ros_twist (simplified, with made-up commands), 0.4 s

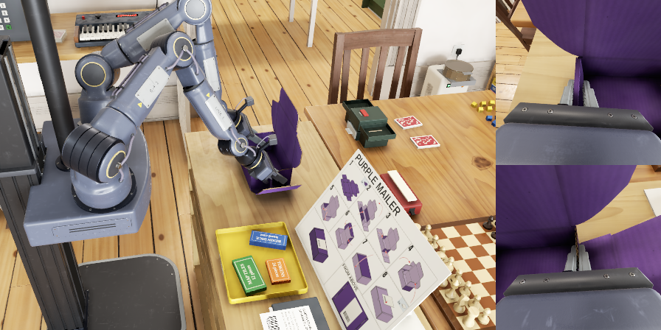R 575 -24 790, 71 2 -70, 3 -100 0, 2. L 551 173 805, 72 7 -69, 2 -100 -8, 17. Base. Camera 189 -1142 1764, 19 76 -62, 98 -21 3

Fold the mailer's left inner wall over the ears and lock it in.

right_twist: {linear: {x: -0.001, y: 0.000, z: 0.001}, angular: {x: 0.00, y: 0.00, z: 0.00}}
right_gripper: {position: 0.000}
left_twist: {linear: {x: 0.000, y: 0.001, z: -0.026}, angular: {x: -0.01, y: 0.00, z: 0.00}}
left_gripper: {position: 0.009}
cmd_vel: {linear: {x: 0.000, y: 0.000}, angular: {z: 0.000}}
